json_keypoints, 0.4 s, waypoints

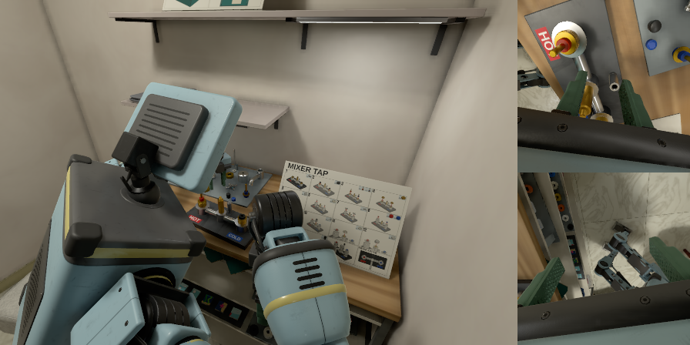R 299 -301 218, 0 0 -100, -77 -63 0, 110. L 417 226 149, -1 0 -100, 100 -3 -1, 42. Base. Camera 99 -544 687, 48 72 -51, 83 -55 1
{"right": {"points": [299.1, -301.2, 338.1, 349.3, -260.2, 218.0, 248.6, -342.4, 218.2]}, "left": {"points": [417.5, 225.6, 268.8, 447.8, 225.1, 148.7, 385.7, 226.8, 149.0]}, "base": [0.0, 0.0, 0.000]}

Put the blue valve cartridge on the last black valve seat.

{"right": {"points": [299.2, -301.4, 337.8, 349.4, -260.3, 217.7, 248.7, -342.5, 217.9]}, "left": {"points": [548.1, 219.7, 190.1, 578.8, 219.2, 70.0, 516.6, 220.8, 70.2]}}
